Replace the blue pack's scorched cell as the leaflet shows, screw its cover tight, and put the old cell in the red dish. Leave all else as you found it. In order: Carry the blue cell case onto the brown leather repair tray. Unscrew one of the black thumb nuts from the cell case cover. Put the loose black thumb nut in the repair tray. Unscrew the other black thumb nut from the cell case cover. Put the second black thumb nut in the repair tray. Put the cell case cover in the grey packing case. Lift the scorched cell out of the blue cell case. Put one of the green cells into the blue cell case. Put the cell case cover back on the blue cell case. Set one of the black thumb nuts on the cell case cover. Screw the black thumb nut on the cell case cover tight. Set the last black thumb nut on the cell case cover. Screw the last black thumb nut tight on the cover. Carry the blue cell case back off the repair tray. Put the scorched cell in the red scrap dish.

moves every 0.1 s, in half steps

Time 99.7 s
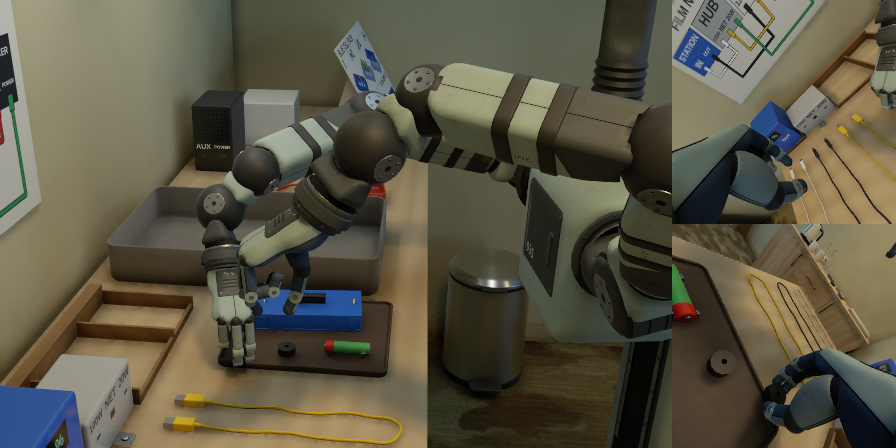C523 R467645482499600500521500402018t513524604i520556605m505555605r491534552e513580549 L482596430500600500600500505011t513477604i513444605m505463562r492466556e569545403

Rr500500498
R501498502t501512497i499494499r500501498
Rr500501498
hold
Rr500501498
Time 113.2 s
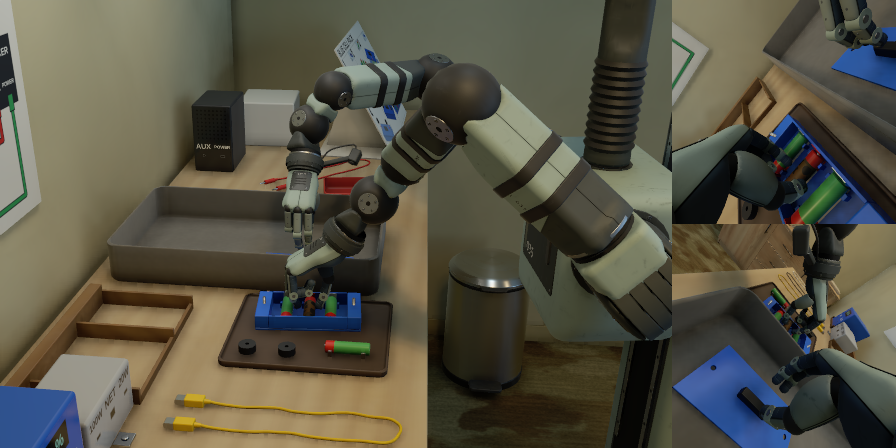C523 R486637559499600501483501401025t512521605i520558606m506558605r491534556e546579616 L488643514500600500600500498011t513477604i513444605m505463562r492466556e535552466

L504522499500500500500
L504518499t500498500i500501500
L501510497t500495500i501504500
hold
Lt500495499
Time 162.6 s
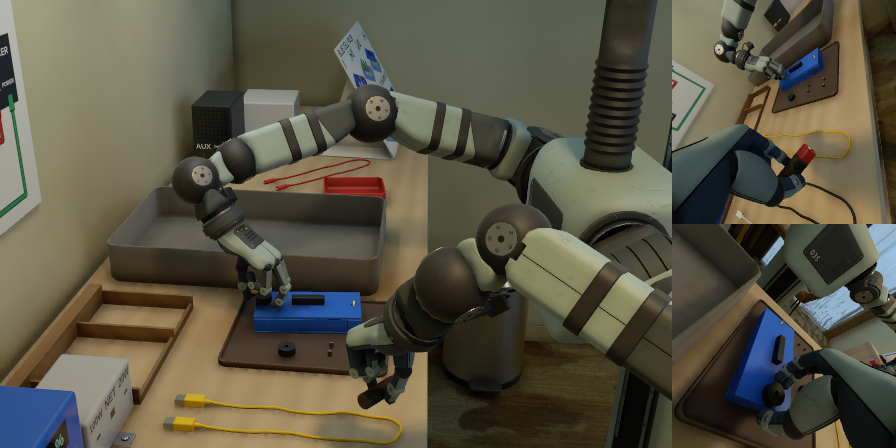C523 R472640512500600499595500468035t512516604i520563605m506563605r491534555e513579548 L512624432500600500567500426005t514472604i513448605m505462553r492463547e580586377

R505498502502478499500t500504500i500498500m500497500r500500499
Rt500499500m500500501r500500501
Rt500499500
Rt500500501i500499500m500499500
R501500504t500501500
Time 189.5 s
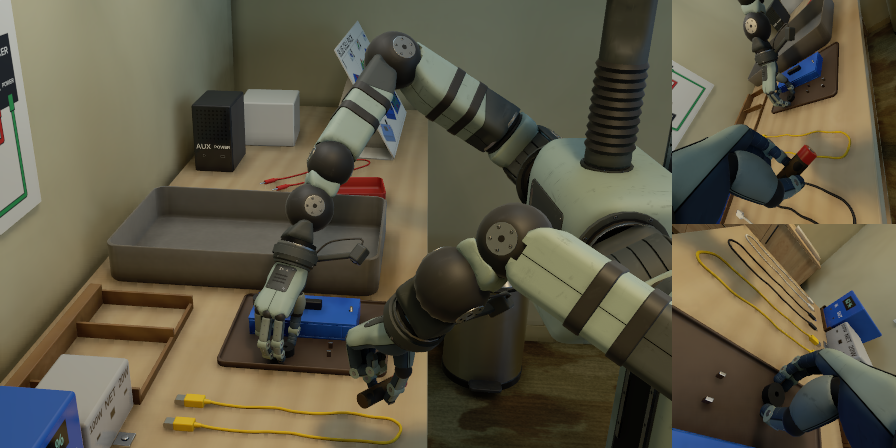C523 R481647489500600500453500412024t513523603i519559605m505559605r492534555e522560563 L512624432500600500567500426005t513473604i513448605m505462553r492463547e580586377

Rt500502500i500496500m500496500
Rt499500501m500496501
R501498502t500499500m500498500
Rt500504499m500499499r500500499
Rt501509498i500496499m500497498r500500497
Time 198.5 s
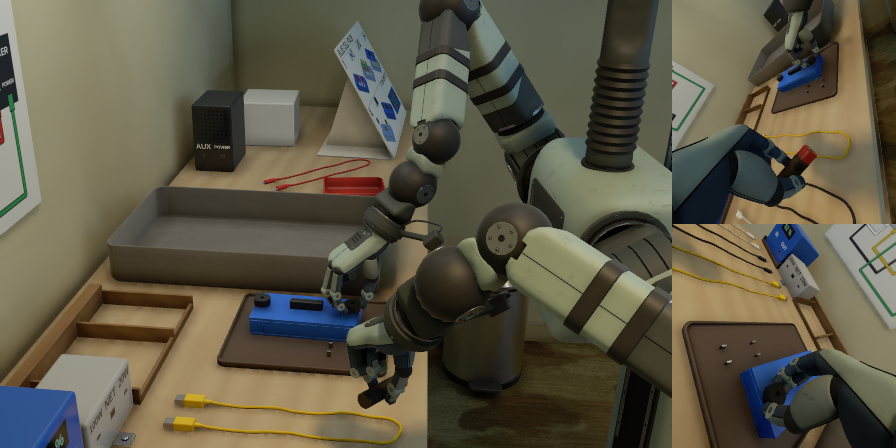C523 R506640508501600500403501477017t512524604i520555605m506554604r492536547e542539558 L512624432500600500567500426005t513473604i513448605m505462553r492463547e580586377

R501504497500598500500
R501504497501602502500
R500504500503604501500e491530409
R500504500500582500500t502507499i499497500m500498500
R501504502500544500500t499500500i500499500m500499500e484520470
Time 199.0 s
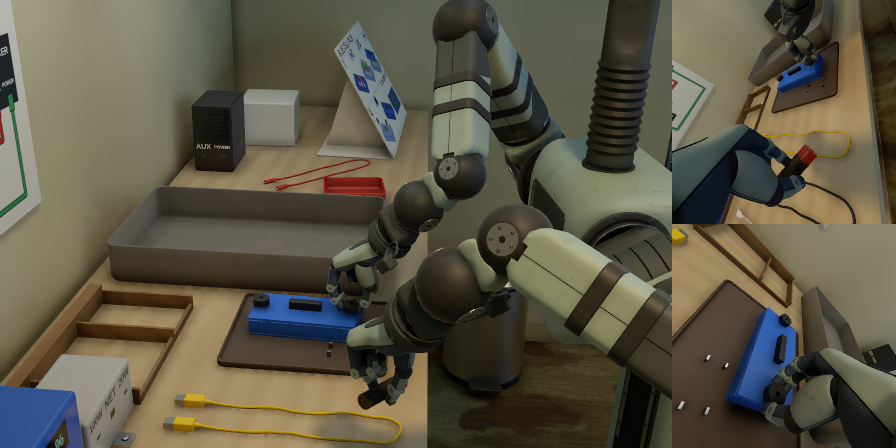C523 R505640507501600499417501556018t512524604i520555605m506554604r492536547e544542533 L512624432500600500567500426005t513473604i513448605m505462553r492463547e579586377

R503502503500494500500t500499500i500501500m500501500
R503502503500440500500
R501500504500408500500t501500500i500501500m500502500
R503498503500398500500t500499500i500501500m500502500
R503498503500400500500t500495500i500505500m500506500e471508625
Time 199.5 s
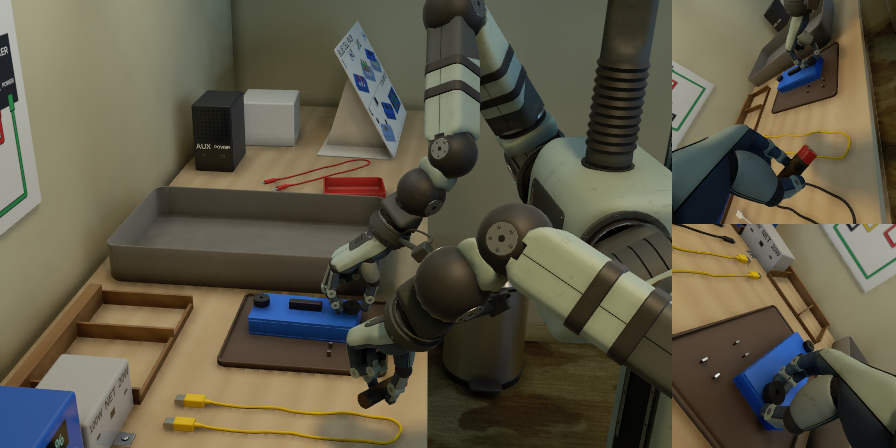C523 R506640507501600500400501492023t513522604i520558605m505556604r492536547e543539547 L512624432500600500567500426005t513473604i513448605m505462553r492463547e580586377

R503500501500406500500t500491500i500508500m500509501r500499504
R501502502499410498500t500493500i500508500
R503500503499410498500i500503500r500499504
R503498503498408501500r500499504
R501500504498404501500r500499504
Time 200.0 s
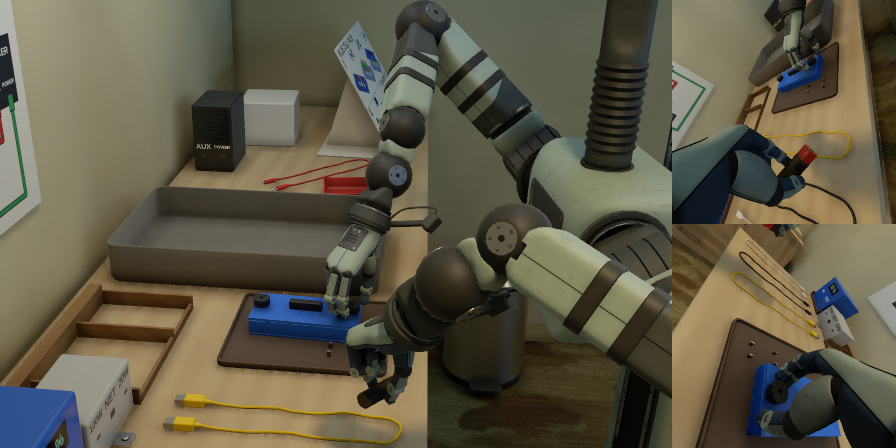C523 R506640507501600500441501419038t512514604i520565605m506564605r492534553e536550582 L512624432500600500567500426005t513473604i513448605m505462553r492463547e580586377

R501500504500400500500
R501498502498398501500
R499498503498398501500r500500501
R499498503498396501500e467514465
R501498502500396500500
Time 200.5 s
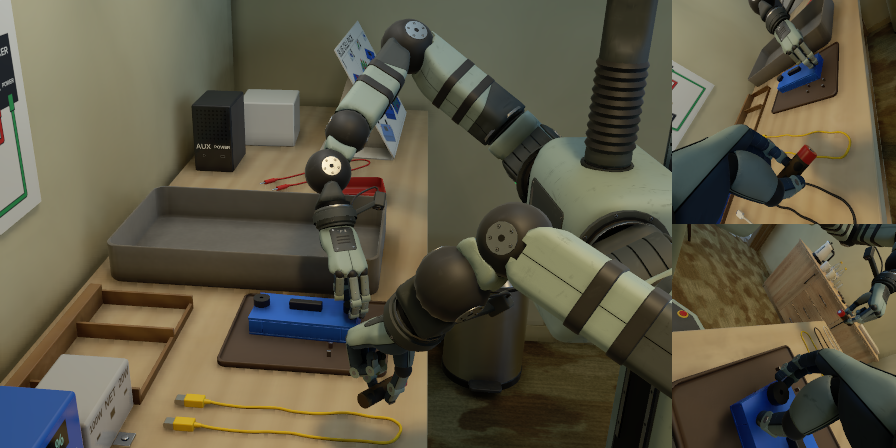C523 R505640508500600500534500406038t512514604i520565605m505564605r492534555e530559585 L512624432500600500567500426005t513473604i513448605m505462553r492463547e580586377

R501500502500398500500
R503498501500400500500t500501500i500499500m500499500
R503498501500400500500t500502500
R501498502500402500500t501507500i500497500m500497500r500500499
R501498502499436498500t500502500m500498500r500499500
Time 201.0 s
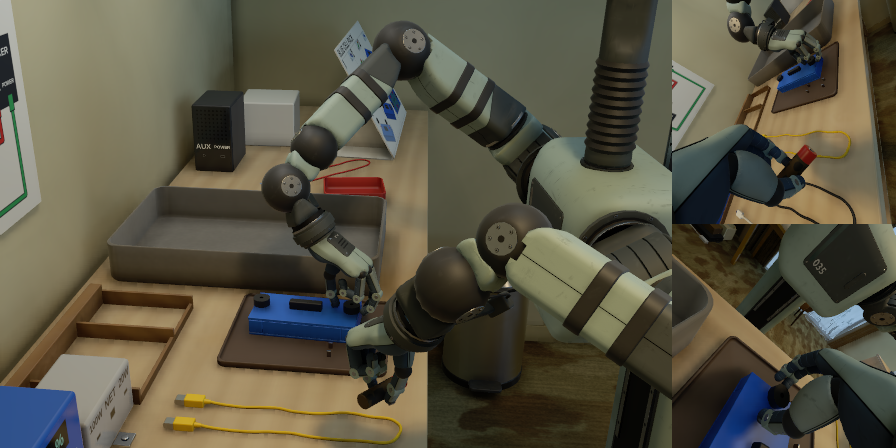C523 R505640507499600500596501471032t513518604i520563605m505563605r492534555e525555558 L512624432500600500567500426005t513473604i513448605m505462553r492463547e580586377

Rt500504500
R502500506500498500500t500499500r500500501
hold
R503498501t500501500i500499500m500499500
R504498494t500501500i500499500m500500501
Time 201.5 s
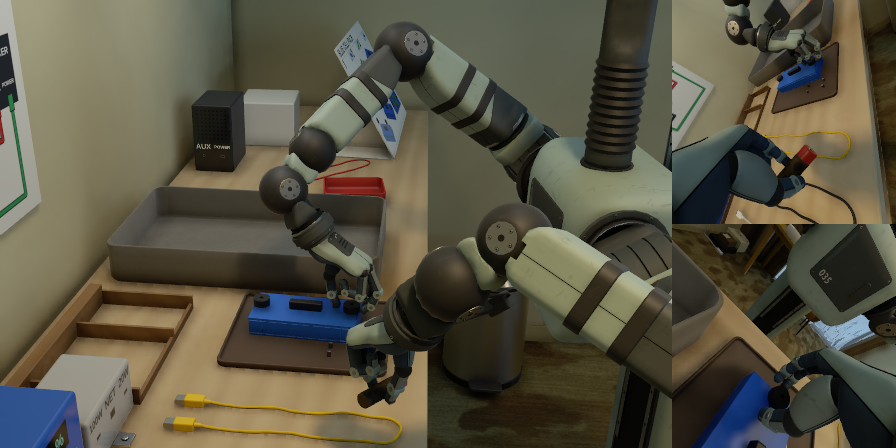C523 R505640508500600500597500475030t513518604i520561605m505562605r492534556e525555554 L512624432500600500567500426005t513473604i513448605m505462553r492463547e580586377

R503498490t500505499i500498500m500498500r500500499
R502500493t500502500i500498500m500498500r500500499
Rt500504500i500496500m500495500r500500499
Ri500496500m500495500r500500501
R503498501501500502500t500501500i500498500m500498500r500500501
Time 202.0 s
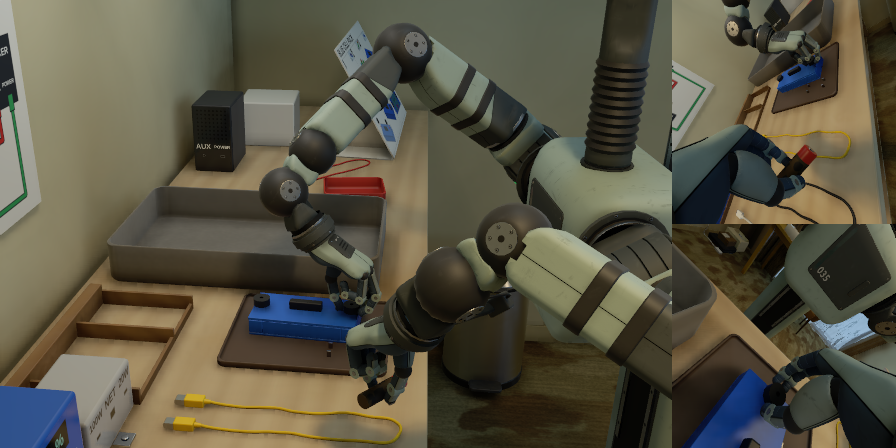C523 R505640506500600500597500474022t513522604i520557605m505557605r492534555e525555554 L512624432500600500567500426005t513473604i513448605m505462553r492463547e580586377

Rt500504499i500498499m500498499r499500500
Rt500510498i499495499m500496499r500500497
Rt501514497i499494499m500494498
R501500502500506500500i499494499
R503500503500540500500t501513496i499492498m500494498r500500498
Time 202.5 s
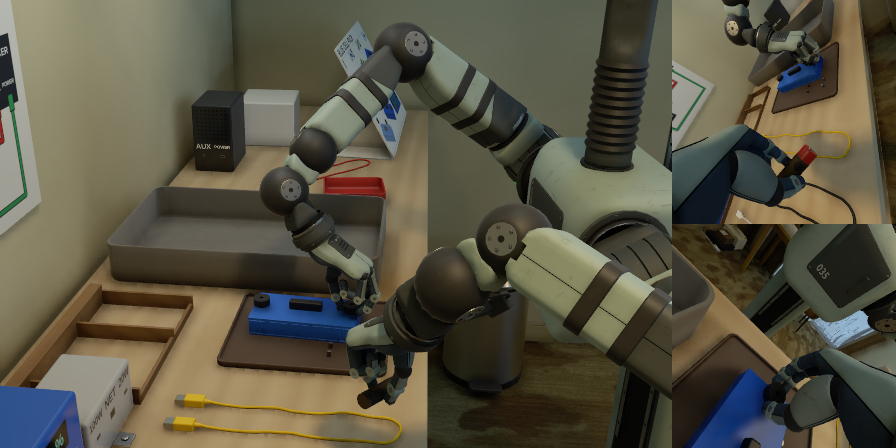C523 R505640506499600501595501469018t513525604i520556605m506555605r492534553e525555554 L512624432500600500567500426005t513473604i513448605m505462553r492463547e580586377

R503500503500578500500r500500498
R503500503498596501500t502510497i499493498m499495498r500500498e502524613
R503500503500600500500t502508498i499495499m499496499r500500498
R503500503500600500500t503508498r500500498
R503500501501602502500t504510498i499494499m500495499r500500498
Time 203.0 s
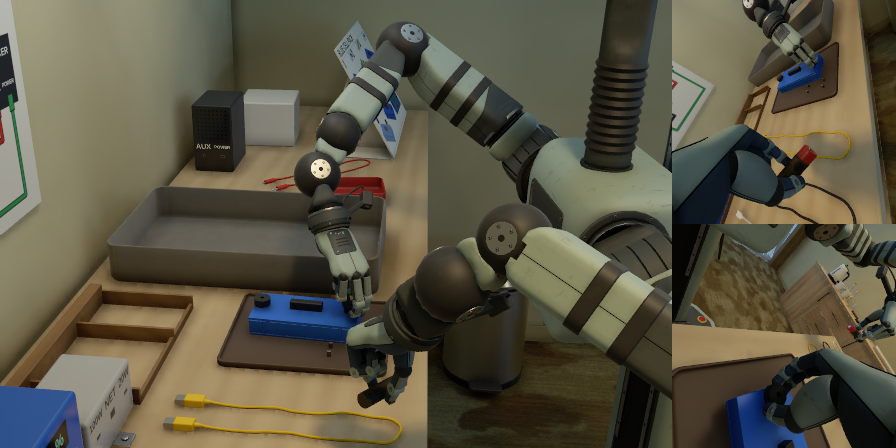C523 R505640506500600501532501405018t511525604i520556605m505555605r492534550e528559581 L512624432500600500567500426005t513473604i513448605m505462553r492463547e580586377

R503502501501602502500t504512497i499493498m500495498r500501498
R503502501500600500500e522494530
R503502501500600500500t503511497i499495499m500497499r500501499
R502502499502602499500t503509497i500496499r500501499
R502502499502598499500t503509498m500498499
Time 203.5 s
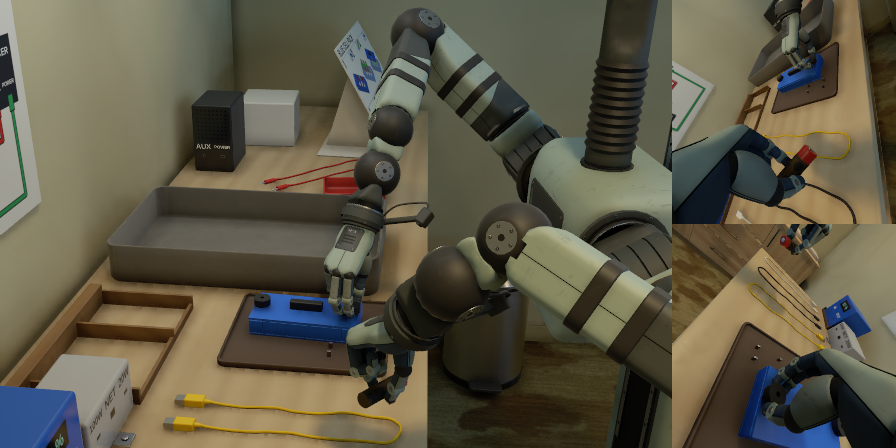C523 R505640506501600501440501420018t512524604i520555605m505554605r492535548e534554585 L512624432500600500567500426005t513473604i513448605m505462553r492463547e580586377

R502502499501594502500t503508498r500501499e507446405
R502500499503594501500t504510498i499495499m500497499
R502500499503594501500t504512497m500496499
R500500500503596501500t504513497i499494499
R500500500501598502500t503511497e525490369
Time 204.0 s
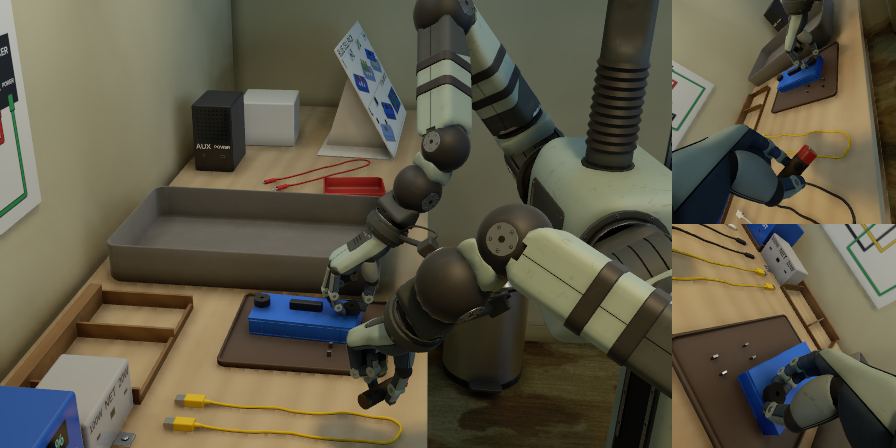C523 R506640506501600500400501496018t513525604i520556605m505554605r492536547e540541553 L512624432500600500567500426005t513473604i513448605m505462553r492463547e580586377

R500500500501602502500t503510497i499494498m500497499 Lt500484494
R501500502502604499500t503507498i499496499m500498499
R501500502502582499500t501504499i499498499m500499499
R503500501501542502500t500501500i500500501m500501500
R503500501501492502500t500501500i500501500
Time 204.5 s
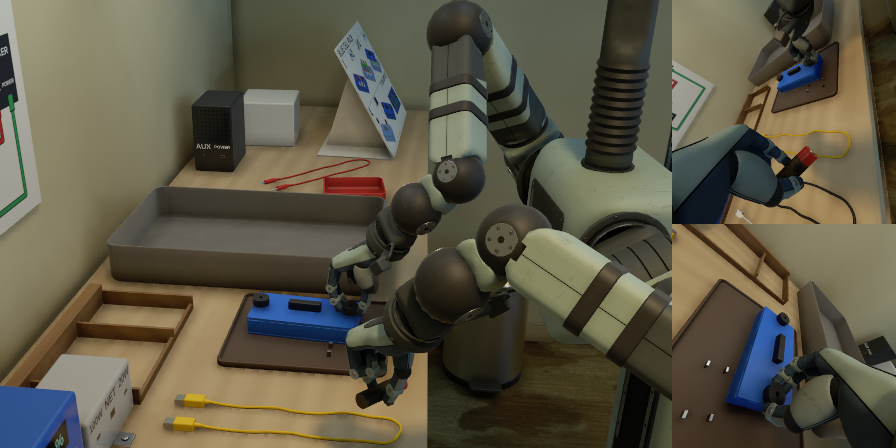C523 R505640506500600500418501558020t512523604i520556606m505555605r492536547e543543532 L512624432500600500567500426005t511472604i513448605m505462553r492463547e579586377

R501500504500440500500t501500500m500501500
R501500504499406498500t500499500i500501500m500501500
R503500501499398498500t500499500i500501500m500502500e480492604
R503500501500400500500t499495500i500505500m500505500
R503500501500406500500t500491500i500507500m500510500r500499504 Lt503485495
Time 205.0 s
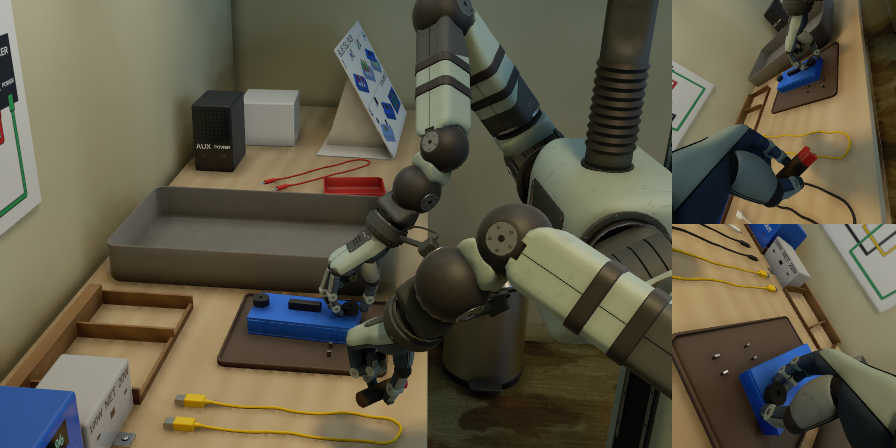C523 R505640506501600501403501475027t513520605i520560606m505559605r492536547e540541554 L512624432500600500567500426005t511472604i513448605m505462553r492463547e580586377

R503500503500410500500t500492500r500498505
R501500504498410501500t500495500m500504501r500498506
R501500504497408499500r500499505
R501498502499404498500m500499500e484562587
R503498501500400500500r500500502
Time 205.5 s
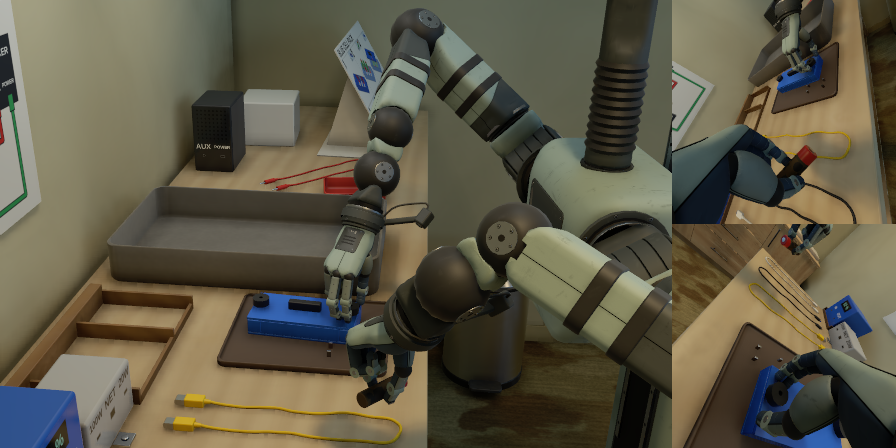C523 R505640506501600501457502410038t512514605i520565606m505565605r492534554e534554585 L512624432500600500567500426005t512473604i513448605m505462553r492463547e580586377

R503498501498396501500
R501498502498396501500
R499500503498398501500
R501500502498398501500
R503498503500398500500
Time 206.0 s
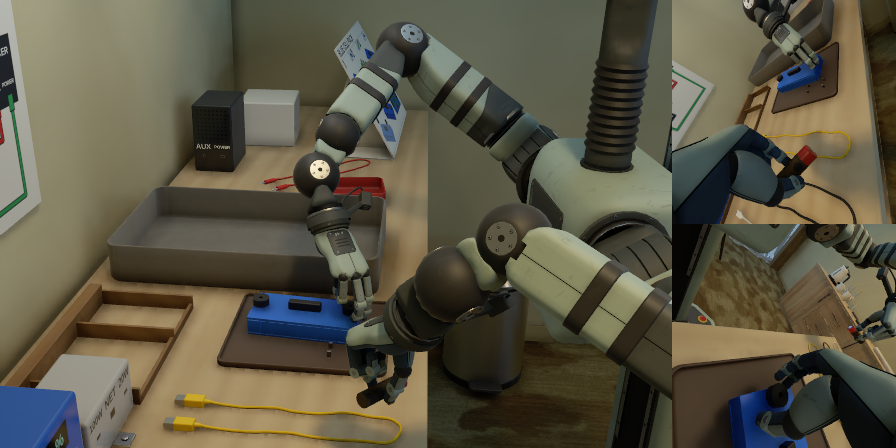C523 R505640506499600500551501414038t512514605i520565606m505565605r492534555e528559580 L512624432500600500567500426005t512473604i513448605m505462553r492463547e580586377

R503498501500398500500t500502500i500497500m500499500
R503498501500398500500
R503498501500402500500t500507499i499496499m500497499
R503496501500438500500t500502500i500499500m500498500
R503498503500478500500t500504500i499498500
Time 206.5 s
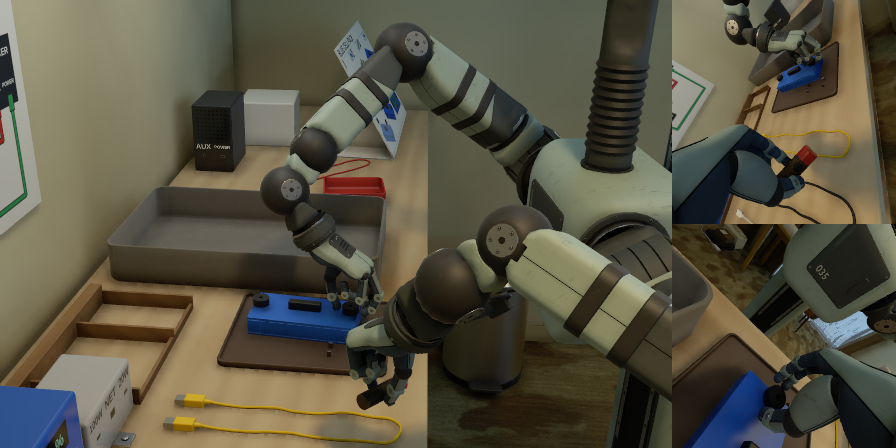C523 R505640506499600500597501474031t513518604i520561605m505562605r492534555e526555554 L512624432500600500567500426005t512473604i513448605m505462553r492463547e580586377

R502500506t500499500i500501500
R501500504t500499500
Rt500501500i500498500m500499500
R500500496t500501500i500499500m501500500
R498500494499500498500t500505500i500497500m500498500
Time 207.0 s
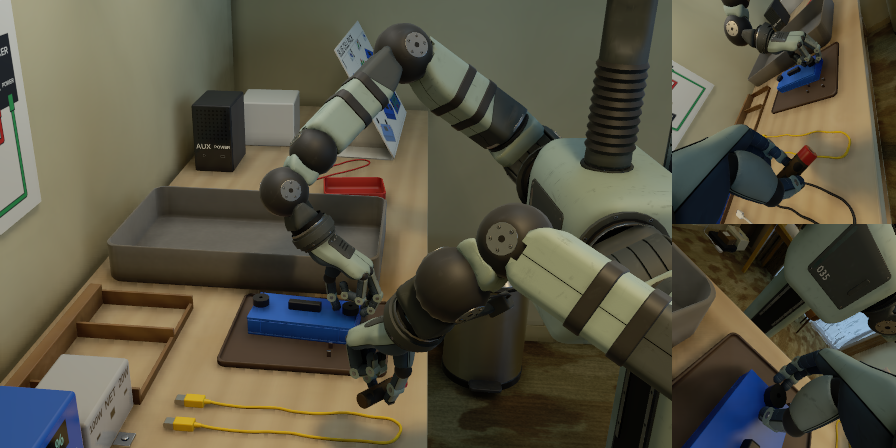C523 R505640506499600500597501474029t513519604i520560605m505562605r492534555e525555553 L512624432500600500567500426005t512473604i513448605m505462553r492463547e580586377

Rt500501500i500499500m500499500
Rt500503500i500496500m500496500
Rt500503500i500495500m500496500
Ri500496500m500496500
Rt500501500i500499500m499500500
Rt500505499i500497499m500499500r500500499
Rr500500497
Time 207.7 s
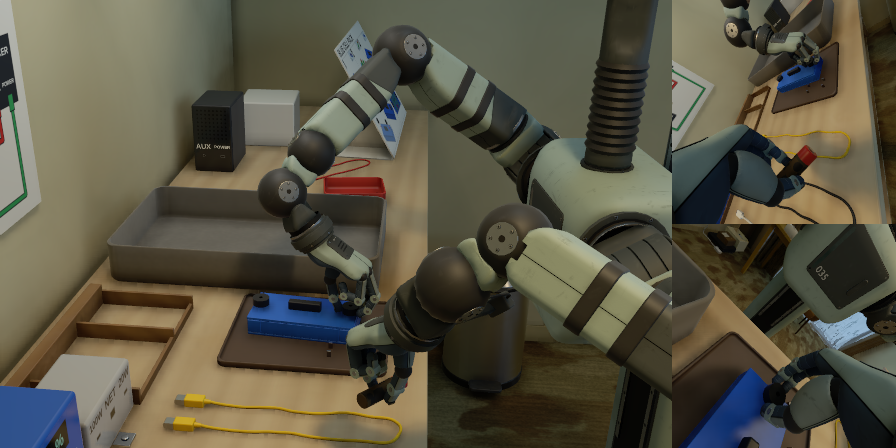C523 R505640505500600500597500474022t513523604i520557606m505557605r492534555e525556553 L512624432500600500567500426005t512473604i513448605m505462553r492463547e580586377

R501498502500504500500t500506499i499495499m500497499
R501500502500538500500
R503500501500578500500t500506499i499495499m500497499r500500498e492518597
R502500506500598500500t502507498i499495499m500497499r500500498
R502500506500602500500t502509497i499494498m500496499r500500498
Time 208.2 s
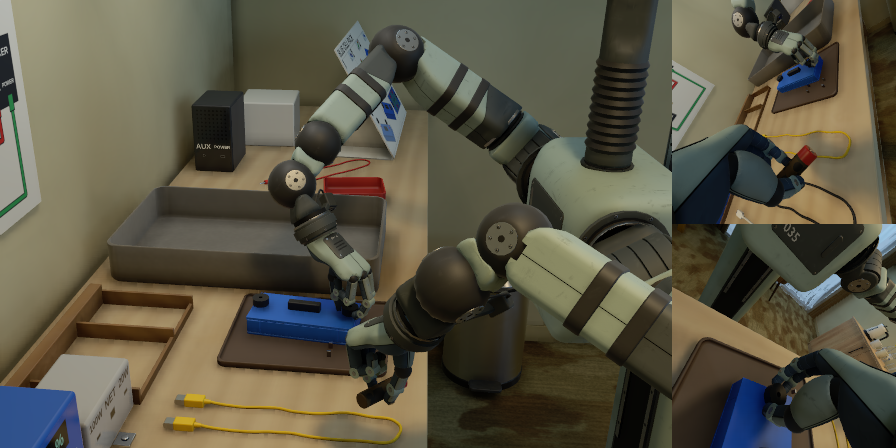C523 R504640505500600500573500431019t511524604i520556605m505556605r492534551e524559570 L512624432500600500567500426005t512473604i513448605m505462553r492463547e580586377

R503500503503602501500t503510497r500500498
R503500501503600501500t503511497i499493498m500495498r500500498
R503500501500602500500t504513497i499492498m500494498r500501498e526504556
R503500501500602500500
R503500503500602500500i499493498r500501499
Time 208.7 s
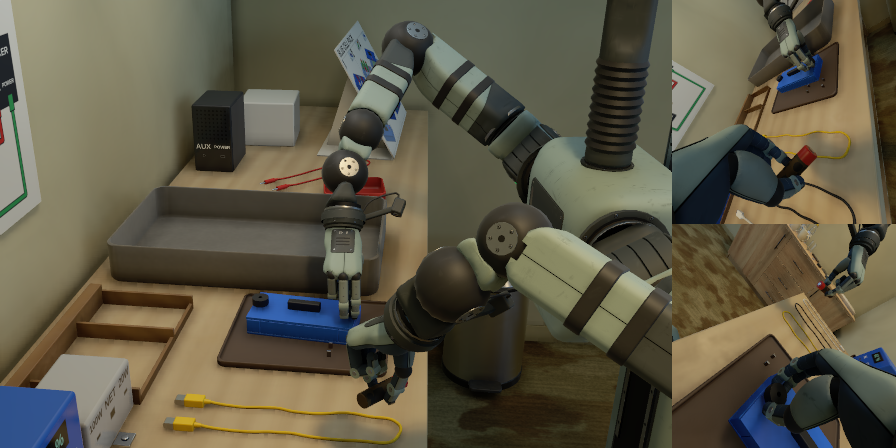C523 R505640506501600501484501401018t512525604i520555605m505556604r492535548e531559588 L512624432500600500567500426005t512473604i513448605m505462553r492463547e580586377

R503502501501600502500r500501499
R503502501501596502500t503511496
R503500501503592501500t502511497i499493498m500496499r500501499e508448409
R503500501502590499500t502510497i499494498
R503500501500590500500t502511497i499493498
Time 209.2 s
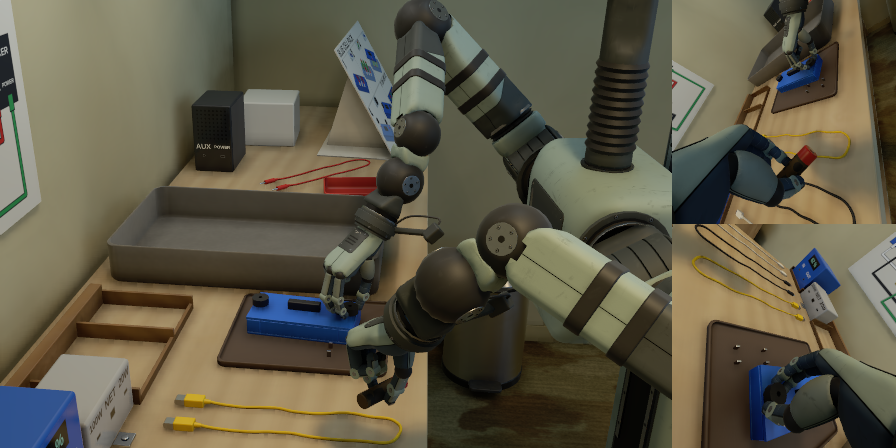C523 R505640506501600500413501452018t513525604i520555605m505556605r492536547e535547570 L512624432500600500567500426005t512473604i513448605m505462553r492463547e580586377

R503500501501592502500
R503498501501596502500t502509498i498494499
R503498501500600500500t502508498m500497499
R503498501498602501500t502509498m500496499e509516400
R502498499499588503500t501506498i500496499m500498499
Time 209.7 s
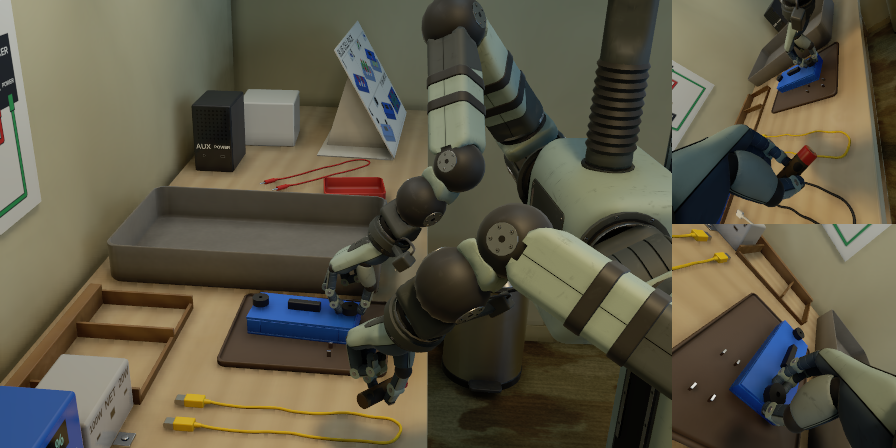C523 R505640506501600500408501540019t513524604i520556605m505556605r492536547e541543537 L512624432500600500567500426005t512473604i513448605m505462553r492463547e579586377

R502500499501552502500t500501500i500499500m500499500
R503500501500504500500t500499500i501501500m500501500
R501500504499448498500i500501500
R501500504499410498500i500501500m500501500
R502500506498398501500t500499500i500502500m500502500e483488601
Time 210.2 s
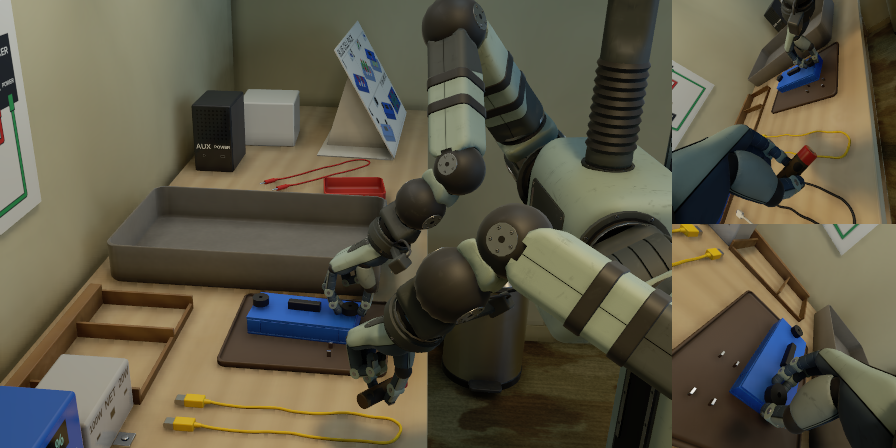C523 R505640505501600500404501527022t513522604i520556606m505557605r492536547e541542540 L512624432500600500567500426005t512473604i513448605m505462553r492463547e580586377

R501500504498398501500t500496500i500505500m500504500
R501500502500404500500t500491500i500507500m500508500r500499503
R501500502500408500500t500492500r500498505
R503500501497410499500t500495500m500503500r500498506
R501500502497410499500i500502500r500499505e482566620
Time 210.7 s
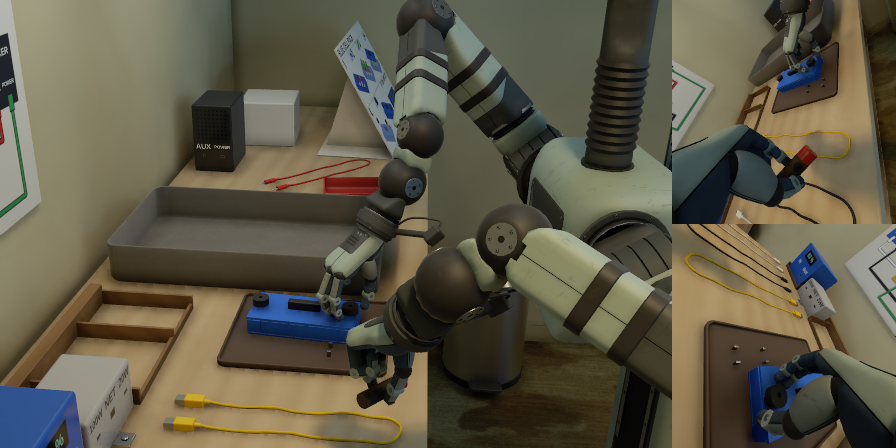C523 R505640506501600500419501441037t513515604i520564606m505565605r492534551e535548574 L512624432500600500567500426005t512473604i513448605m505462553r492463547e580586377

R501500502500406500500r500500504 Lt503484494
R501498502500400500500
R501498502498396501500
R501498502498396501500
R501498502498396501500
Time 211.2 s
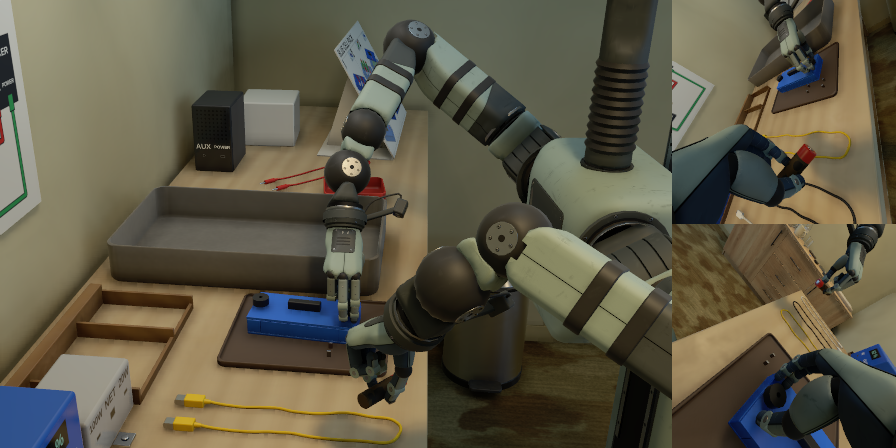C523 R505640506500600500500500400038t513514604i520565606m505564605r492534555e531560587 L512624432500600500567500426005t514472604i513448605m505462553r492463547e580586377

R500498500500396500500
R502498499500398500500
R503500501500398500500t500501500i500499500
R503498501499398498500t500502500
R504498500499400498500t500506499i499496499m500498499
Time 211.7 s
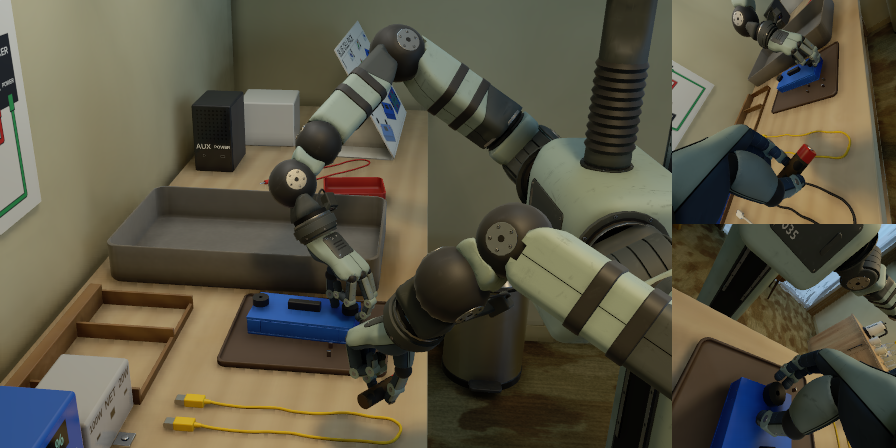C523 R504640505500600500584500445037t513515604i520564606m505564605r492534555e524557564 L512624432500600500567500426005t514472604i513448605m505462553r492463547e580586377

R504498500500430500500t500502500i500497500m500498500
R503498501500470500500t500503500i500498500
Rt500498500i500501500m500501500
Rt500499500i500501500m500499500
Rt500499500i500499500m500500501
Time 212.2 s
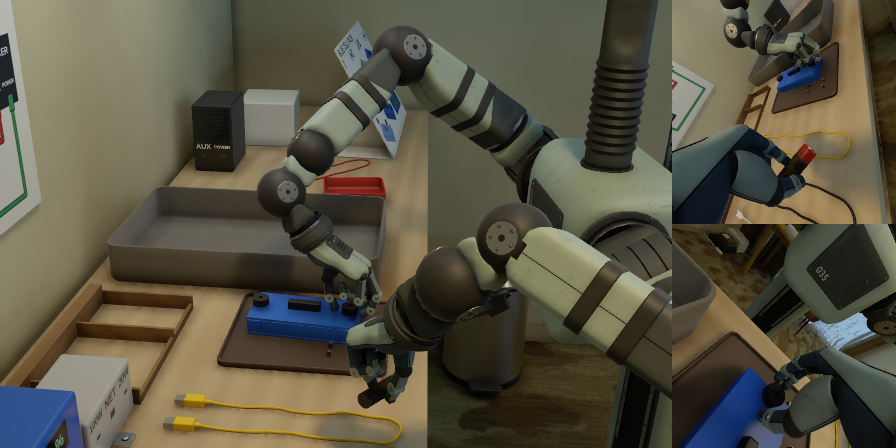C523 R504640505500600500597500475033t513517604i520562605m505563605r492534555e525556553 L512624432500600500567500426005t514472604i513448605m505462553r492463547e580586377

Rt500504500i500495500m500496500 Lt501485495
Rm500495500
Rt500504500i500495500m500495500
Rt500504500i500496500m500495500
hold
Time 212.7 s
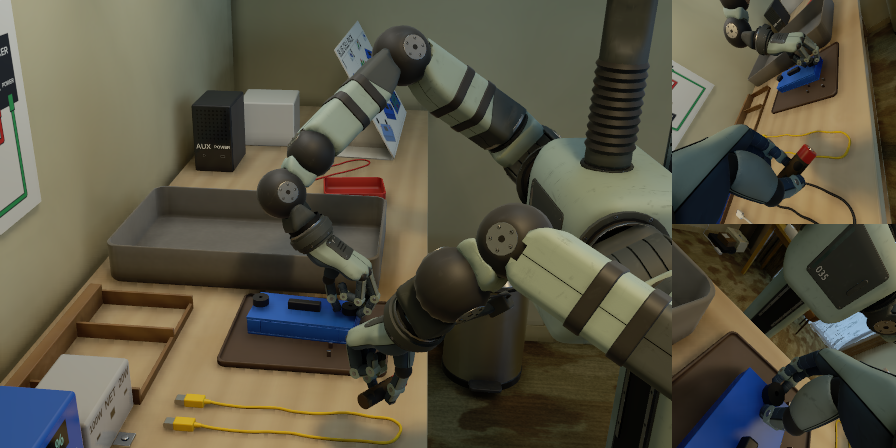C523 R505640505500600500597500475023t513521604i520556605m505557605r492534555e525556553 L512624432500600500567500426005t513473604i513448605m505462553r492463547e580586377

Rm500499500
Rt500506499i499497499m500498499r500500498
R501498502500502500500t501511497i499494498m500496498
R501500504500532500500r500500498
R501500504501572502500t501511497i499492498m500495498r500500498e493518593
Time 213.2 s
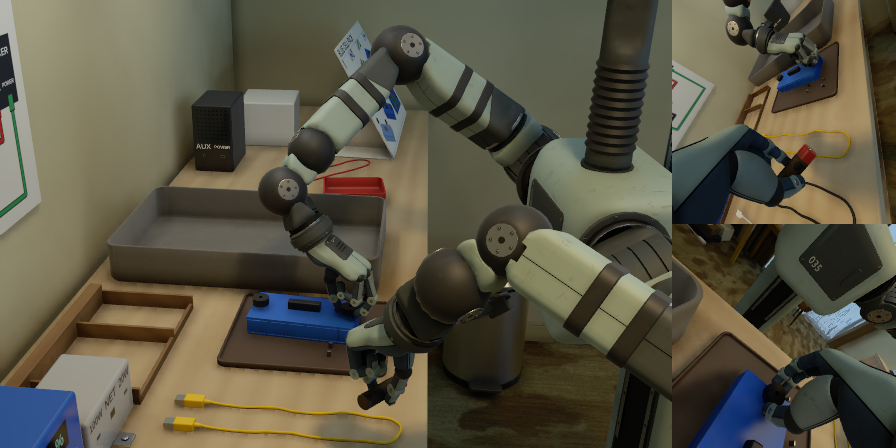C523 R504640505500600501591500458018t512524604i520555605m505554604r492534553e524556556 L512624432500600500567500426005t513473604i513448605m505462553r492463547e580586377

R502500506501594502500t502510498m500495499r500500498
R502500506500600500500t502508498i499494499m500496499r500500498
R503500503500602500500t503510498i499493499r500500498
R503500501500602500500t503511497i499493498m500495498r500500498
R503500503500602500500m500496499r500500498
